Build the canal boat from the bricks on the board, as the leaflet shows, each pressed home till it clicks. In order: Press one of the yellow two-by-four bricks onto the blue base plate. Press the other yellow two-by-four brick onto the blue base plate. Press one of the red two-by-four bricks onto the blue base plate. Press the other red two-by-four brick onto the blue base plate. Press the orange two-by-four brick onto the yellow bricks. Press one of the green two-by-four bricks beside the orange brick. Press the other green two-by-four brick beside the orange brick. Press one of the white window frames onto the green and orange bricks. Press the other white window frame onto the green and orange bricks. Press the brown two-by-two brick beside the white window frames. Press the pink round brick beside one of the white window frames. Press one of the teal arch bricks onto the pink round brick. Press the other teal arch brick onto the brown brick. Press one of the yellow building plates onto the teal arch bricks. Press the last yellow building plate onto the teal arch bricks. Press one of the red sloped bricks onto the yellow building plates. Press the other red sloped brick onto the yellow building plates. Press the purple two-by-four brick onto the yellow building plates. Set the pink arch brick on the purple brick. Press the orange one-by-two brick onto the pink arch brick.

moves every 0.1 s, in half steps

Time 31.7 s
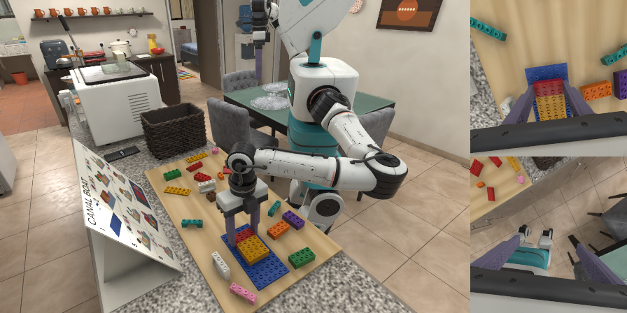C532 R525569537500600500508500600128e553518604 L503643374500600500586501552062e577581362

hold
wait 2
L500500500500500500515
hold
hold
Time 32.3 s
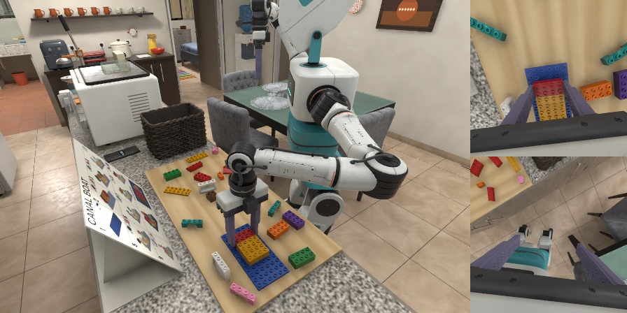C532 R525569537500600500508500600128e553518604 L503643374500600500586501552064e577581362

hold
L500496500
L497474505500504500500
L490452517500508500500
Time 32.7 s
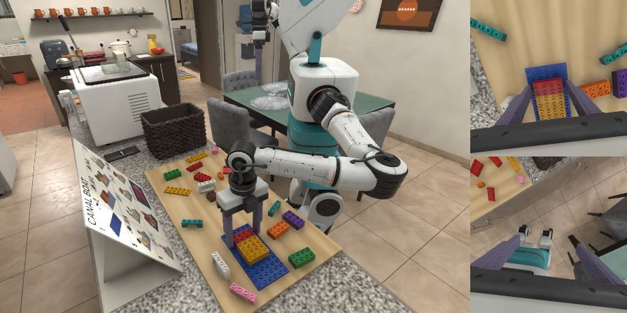C532 R525569537500600500508500600128e553518604 L503641374500600500586500551077e577581362

L474456552500522500500
L458470585500536500500
L450482600499542498500
L446490603500542500500
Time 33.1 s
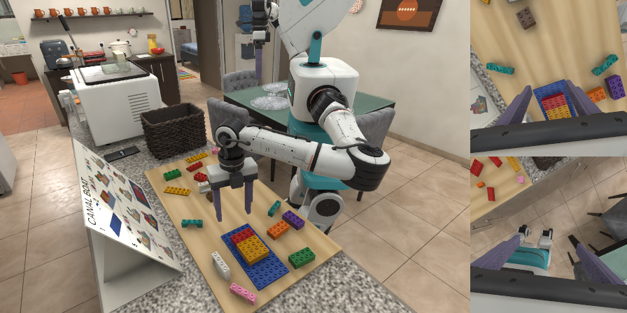C532 R525569537500600500508500600128e553518604 L495633390500600499596500529077e564574362

L448494602502542499500e414456518
L448494600502544499500e411452525
L448494600502544501500e408454536
L448498602502544501500e408460545
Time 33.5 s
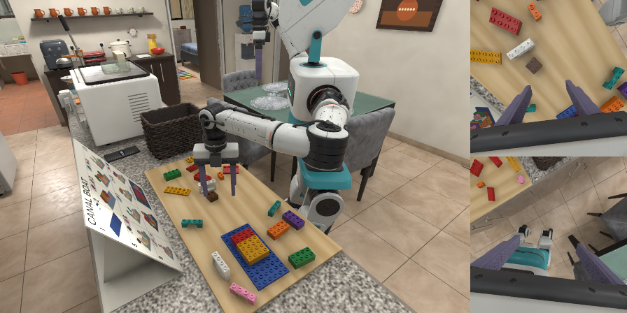C532 R525569537500600500508500600128e553518604 L483632412500600499600500497077e544564368

L448498602501542502500e412468550
L448500602501542502500e414472558
L448502600502544499500e418476565
L449504598502542499500
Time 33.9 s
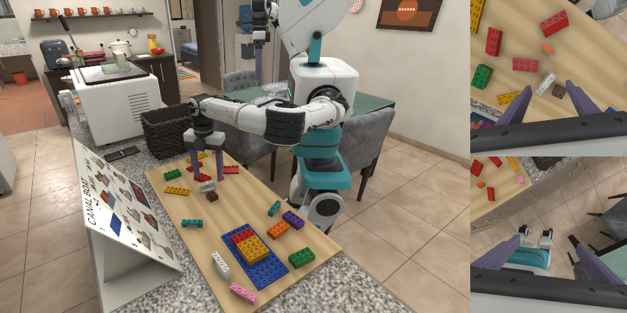C532 R525569537500600500508500600128e553518604 L472632435501600499593499464077e524557382

L460506583502534501500
L470508559501526502500
L483504531501514502500
hold
